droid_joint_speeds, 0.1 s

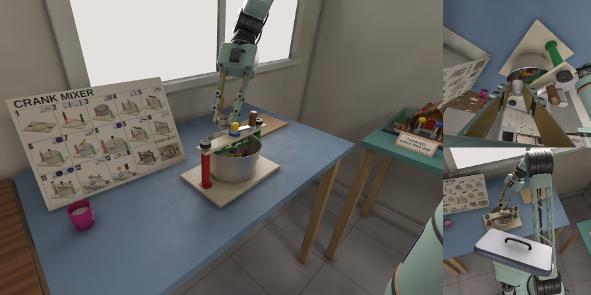R joints -10 45 103 36 65 28, 636 293 176, -48 45 -75, -68 -73 0, 35. Torso joints 150. Base. Camera -10 607 488, 78 -37 -51, -41 -91 3

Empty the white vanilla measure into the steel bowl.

[0.00, 0.04, -0.02, 0.00, -0.02, -0.01, 0.83, 0.000, 0.000, 0.000, 0.00]
